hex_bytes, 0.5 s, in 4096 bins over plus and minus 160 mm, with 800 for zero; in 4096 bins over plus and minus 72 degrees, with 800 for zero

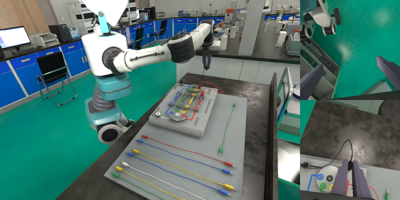R 312 364 928, 20 91 36, 90 -2 -45, 11. L -208 252 1318, 0 100 0, -41 0 91, 128. Base. Camera 558, -4 52 85, 100 8 0

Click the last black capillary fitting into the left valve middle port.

6726087855DC9C3B39FFF800800800800800800000800800800
